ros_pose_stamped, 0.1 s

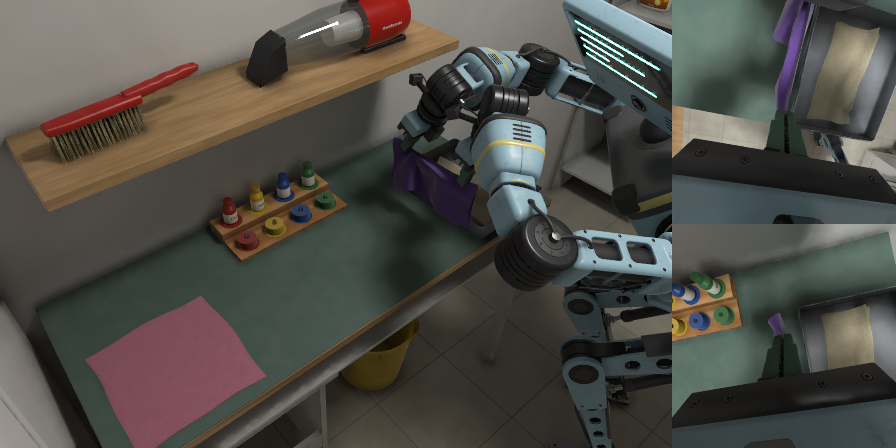R 672 -24 170, 38 -26 -89, -56 -83 0, 2. L 527 75 173, 22 -15 -96, -57 -82 0, 3. Base. Camera 516 1045 881, 22 -71 -67, -96 -29 -1
right_pose: {position: {x: 0.6721, y: -0.0243, z: 0.1697}, orientation: {x: 0.929, y: -0.283, z: 0.227, w: 0.068}}
right_gripper: {position: 0.0022}
left_pose: {position: {x: 0.5272, y: 0.0754, z: 0.1731}, orientation: {x: 0.946, y: -0.297, z: 0.127, w: 0.041}}
left_gripper: {position: 0.0025}
base: {forward: 0.0000, left: 0.0000, turn_left: 0.000}

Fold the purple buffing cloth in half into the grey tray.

right_pose: {position: {x: 0.6722, y: -0.0243, z: 0.1699}, orientation: {x: 0.929, y: -0.283, z: 0.228, w: 0.069}}
right_gripper: {position: 0.0000}
left_pose: {position: {x: 0.5260, y: 0.0764, z: 0.1737}, orientation: {x: 0.946, y: -0.297, z: 0.125, w: 0.041}}
left_gripper: {position: 0.0052}
base: {forward: -0.0163, left: -0.0250, turn_left: 0.000}
